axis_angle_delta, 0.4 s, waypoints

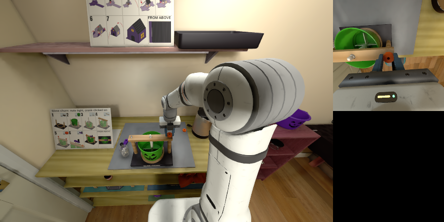R 450 109 216, 0 -1 -100, 2 -100 1, 29. Base. Camera 10 146 728, 79 -3 -61, -4 -100 0

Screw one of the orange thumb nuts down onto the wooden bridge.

position: 0.0 0.0 -0.2; rotation: 1.00 -0.05 -0.01 0.1; gripper: 2.5
